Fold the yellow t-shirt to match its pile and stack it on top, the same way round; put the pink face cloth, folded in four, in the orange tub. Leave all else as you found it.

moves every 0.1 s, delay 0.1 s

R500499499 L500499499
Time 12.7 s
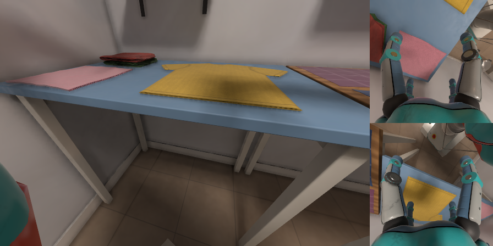C535 R523477275501600499418501557126t500427623i572500623m500572623r428500623e588433246 L442476350499600500582500443126t500573623i573500623m500427623r427500623e382439313 E534535

R500498499 L500497499
R499494499e500499501 L499494499e500497500
R499489499e499497502 L499490499e499493500
R499486499e499493501 L499486499e499488500
R500483499e499489501 L499482499e499483499
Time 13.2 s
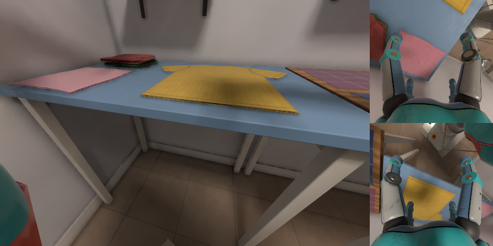C535 R523476275501600499418501557126t500427623i572500623m500572623r428500623e587435247 L441476350499600499582500443126t500573623i573500623m500427623r427500623e382440313 E534535

R500479499e499485500 L500479499e500480499
R499476499e498483500 L500476499e500480500
R499473500e497481499 L499472500e501479500
R500477500e498483499 L499477500e500480500
R500479499e499484499 L500479499e500481500
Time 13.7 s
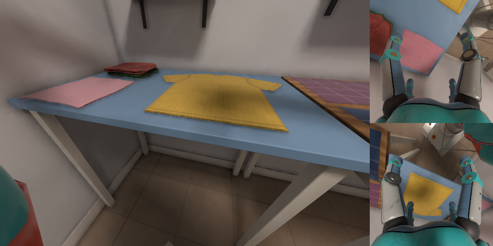C535 R523475275501600499418501557126t500427623i572500623m500572623r428500623e587437247 L441474350499600500582500443126t500573623i573500623m500427623r427500623e382440313 E534535

R500481499e499484499 L500481499e499481500
R499480499e499483499 L500479500e499480499
R499479499e499482499 L500479500e500481500
R500479500e499483499 L500479499e500482500
R500482500e500485500 L499482499e499483499
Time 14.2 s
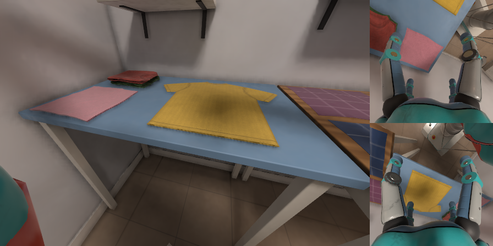C535 R523475275501600499418501557126t500427623i572500623m500572623r428500623e586438246 L442474350499600499582500443126t500573623i573500623m500427623r427500623e383440313 E534535

R500481499e499484500 L500480499e499482500
R499479499e499482500 L500479500e500481500
R499479499e499482500 L500480499e500481500
R500480499e500483500 L499480499e499481500
R500479500e500481500 L499478500e499480500
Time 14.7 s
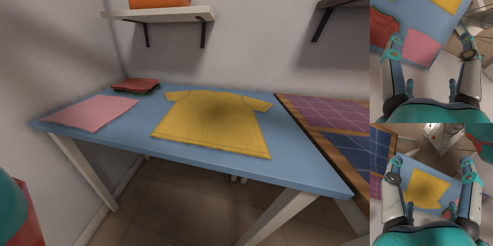C535 R523476275500600499418501557126t500427623i572500623m500572623r428500623e586440246 L442475350499600499582500443126t500573623i573500623m500427623r427500623e383441313 E534535

R500477500e499480500 L500477500e500479500
R500476499e499480500 L500477499e500480500
R500478499e500481500 L500478499e500480500
R500479500e500481500 L500478499e500480500
R499478500e499481500 L499478500e500481500
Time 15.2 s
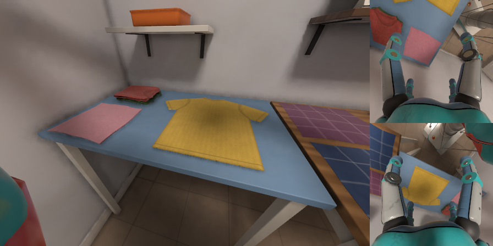C535 R523476276501600499418501557126t500427623i572500623m500572623r428500623e586441246 L442476350499600499582500443126t500573623i573500623m500427623r427500623e383441314 E534535

R499479499e499483501 L499479500e500482500
R499480499e500483501 L500480499e500482501
R500478499e500481500 L500478499e500481501
R500478499e500481500 L500478499e500481501
R500479499e500483501 L499479499e500482501
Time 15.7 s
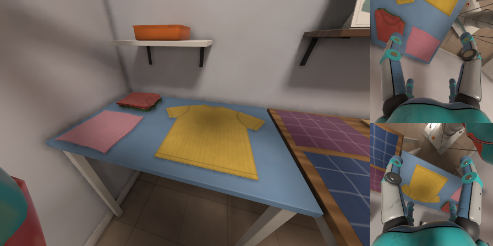C535 R523476276500600499418501557126t500427623i572500623m500572623r428500623e585442246 L442476350499600499582500443126t500573623i573500623m500427623r427500623e383442314 E534535

R499479499e499482501 L499479499e500481501
R499478499e499481501 L500478500e500481501
R500478499e500482501 L500477500e500481501
R500480500e500483501 L499479499e500482501
R500483500e500485501 L499483499e499483500
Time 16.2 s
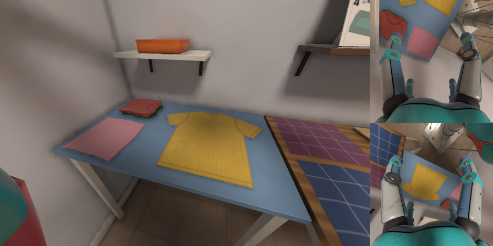C535 R523477276500600499418501557126t500427623i572500623m500572623r428500623e585444247 L442476351499600499582500443126t500573623i573500623m500427623r427500623e383444315 E534535

R499487499e500488502 L500487499e499486500
R499491499e500493502 L500491499e499492501
R500495499e500499501 L500495499
hold
hold
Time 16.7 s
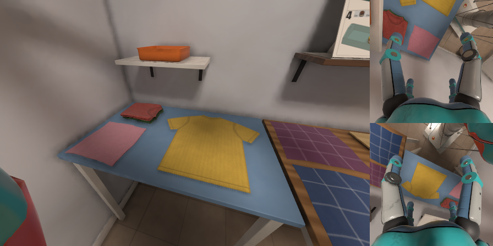C535 R523478276500600499418501557126t500427623i572500623m500572623r428500623e585445247 L442478350499600499582500443126t500573623i573500623m500427623r427500623e383445315 E534535

hold
L499498499
hold
Li503500499r497500499
Li510500495r490500495
Li515500492r485500492
Li514500492r486500492
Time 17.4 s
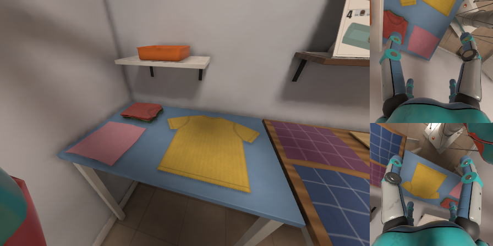C535 R523478276500600499418501557126t500427623i572500623m500572623r428500623e585445247 L442477351499600499582500443126t500573623i578500621m500427623r422500621e383445315 E534535

Li511500493r489500493
Li510500492r490500492
Li508500493r492500493
Li506500495r494500495
hold
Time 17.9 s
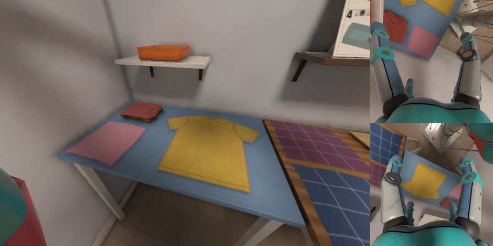C535 R523478276500600499418501557126t500427623i572500623m500572623r428500623e585445247 L442477351499600499582500443126t500573623i594500610m500427623r406500610e383445315 E534535

Ri503500499r497500499
Ri510500495r490500495
Ri512500494r488500494
Ri518500489r482500489
Ri514500490r486500490
Ri511500492r489500492
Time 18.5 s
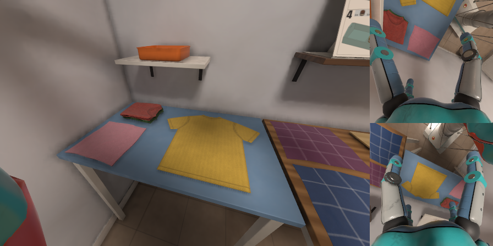C535 R523478276500600499418501557126t500427623i587500616m500572623r413500616e585445247 L442477351499600499582500443126t500573623i597500608m500427623r403500608e383445315 E534535

Ri507500494r493500494
hold
Rt500503500m500498500 Lt500497500m500503500
R503500499t500511500m500489500 L503500498t500489500m500511500
R507502499t500512500m500488500e508498495 L507502496t500488500m500512500
